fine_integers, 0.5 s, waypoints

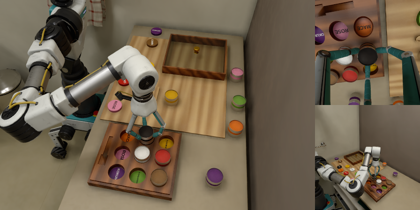R 508 -446 78, 0 2 -100, 63 78 2, 47, tips 0 -29 198, 26 16 199, -25 15 199. Base. Camera 650 -950 870, -12 62 -78, 98 19 -1
50848,-44621,7775,-10494,-29594,-281,4675,0,-2940,19811,2589,1563,19904,-2545,1528,19869,0,0,0

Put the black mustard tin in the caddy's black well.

50828,-44688,5541,-10497,-29594,-275,3160,0,-621,19174,-598,-578,18601,570,-246,18708,1,6,1
